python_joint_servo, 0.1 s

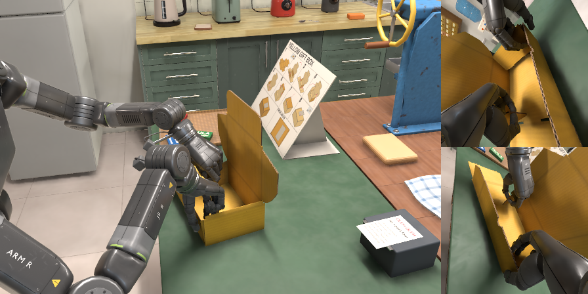R joints 42 21 -49 104 34 -84 10, 466 -47 57, 2 -16 -99, 74 67 -10, 37, tips 15 22 124, 24 72 125, 7 75 126, -10 40 66, -22 39 60. L joints 41 35 -46 95 51 -60 -26, 530 142 33, 26 13 -96, -49 87 -1, 0, tips 16 -38 105, 19 -52 106, 7 -46 61, -10 -43 55, -22 -42 50. Torso joints 347. Base. Camera 331 -809 688, 20 85 -49, 97 -25 -3
right.servo_j([0.737, 0.364, -0.852, 1.811, 0.590, -1.467, 0.170])
right.gripper.move(0.037)
right.move_thumb(0.015, 0.022, 0.124)
right.move_index(0.024, 0.072, 0.125)
right.move_middle(0.007, 0.075, 0.126)
right.move_ring(-0.010, 0.040, 0.066)
right.move_little(-0.022, 0.039, 0.060)
left.servo_j([0.722, 0.606, -0.808, 1.653, 0.893, -1.047, -0.450])
left.gripper.move(0.000)
left.move_thumb(0.016, -0.038, 0.105)
left.move_index(0.019, -0.052, 0.106)
left.move_middle(0.007, -0.046, 0.061)
left.move_ring(-0.010, -0.043, 0.055)
left.move_little(-0.022, -0.042, 0.050)
torso.move(0.347)
base.move(0.000, 0.000, 0.000)

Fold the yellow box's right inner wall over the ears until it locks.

right.servo_j([0.742, 0.342, -0.854, 1.794, 0.543, -1.516, 0.242])
right.gripper.move(0.035)
right.move_index(0.024, 0.073, 0.125)
right.move_middle(0.006, 0.070, 0.125)
right.move_little(-0.021, 0.039, 0.059)
left.servo_j([0.702, 0.602, -0.819, 1.624, 0.896, -1.031, -0.463])
left.gripper.move(0.001)
left.move_thumb(0.021, -0.062, 0.089)
left.move_index(0.024, -0.033, 0.092)
left.move_middle(0.007, -0.045, 0.063)
left.move_ring(-0.010, -0.043, 0.056)
left.move_little(-0.021, -0.042, 0.051)
base.move(0.000, 0.000, -0.001)
